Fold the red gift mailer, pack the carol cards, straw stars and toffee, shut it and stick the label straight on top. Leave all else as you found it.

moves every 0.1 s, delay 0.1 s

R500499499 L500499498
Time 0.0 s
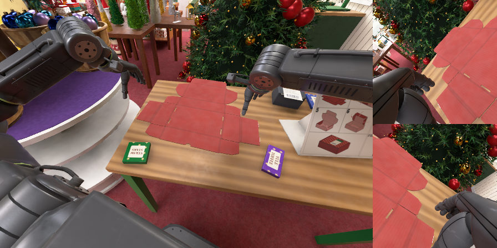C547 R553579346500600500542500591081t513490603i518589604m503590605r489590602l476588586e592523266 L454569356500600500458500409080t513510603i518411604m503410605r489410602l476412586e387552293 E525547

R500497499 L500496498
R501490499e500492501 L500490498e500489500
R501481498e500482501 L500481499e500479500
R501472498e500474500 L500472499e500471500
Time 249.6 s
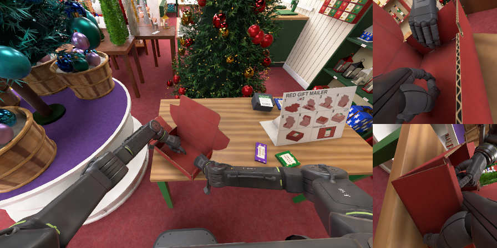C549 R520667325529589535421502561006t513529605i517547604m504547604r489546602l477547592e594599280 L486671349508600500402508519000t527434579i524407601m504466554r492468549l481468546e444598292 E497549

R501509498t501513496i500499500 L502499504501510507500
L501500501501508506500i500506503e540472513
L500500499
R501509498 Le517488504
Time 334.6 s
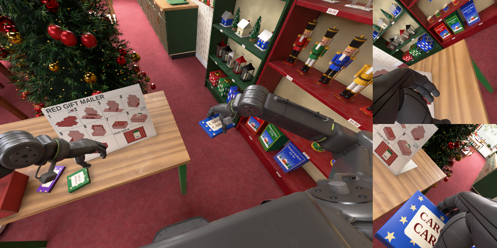C551 R530611339498600494446504584081t513490603i518587605m504586605r490586603l477584588e609578286 L419616301491599496434491426037t513485605i518436605m503436605r490435602l477433592e370555224 E484551

B501524500
B501531500
B501536500
B501541500
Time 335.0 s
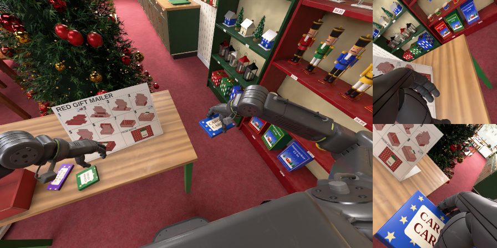C551 R530611340498600494446504584081t512490603i518587605m504586605r489586603l477584588e609578286 L419616301491599496434491426037t513485605i518436605m503436605r490435602l477433592e370555224 E484551

B501545501
B501550501
B501554500
B502558500
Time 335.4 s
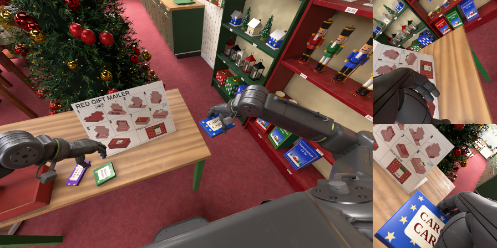C551 R530611340498600494446504584081t512490603i518587605m504586605r489586603l477584588e609578286 L419616302491599496434491426037t513485605i518436605m503436605r490435602l477433592e370555224 E484551

B502562501
B502565501
B502567500
B502568500
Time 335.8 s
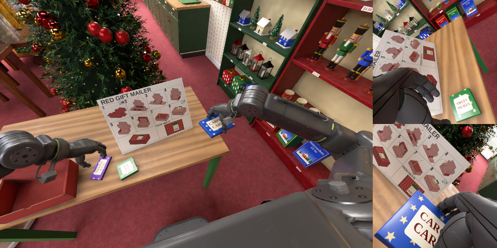C551 R530611340498600494446504584081t512490603i518587605m504586605r489586603l477584588e609578286 L419616302491600496434491426037t513485605i518436605m503436605r490435602l477433592e371555224 E484551

B502570500
B502571501
B502572501
B502572500
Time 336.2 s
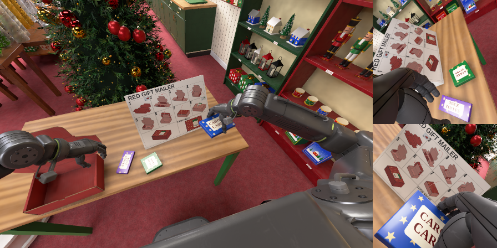C551 R530611340498600494446504584081t512490603i518587605m504586605r489586603l477584588e610578286 L419616302491600496434491426037t513485605i518436605m503436605r490435602l477433592e370555224 E484551

B502571500
B502570501
B502568501
Rr501492501 B501566500
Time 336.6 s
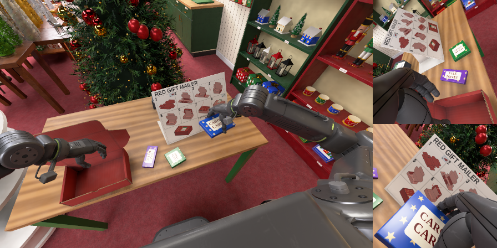C551 R530611340498600494446504584081t512490603i518587605m504586605r489586603l477584588e610578287 L419616302491600496434491426037t513485605i518436605m503436605r490435602l477433592e371555224 E484551

B501563500
B502561500
B502557500
B501553500
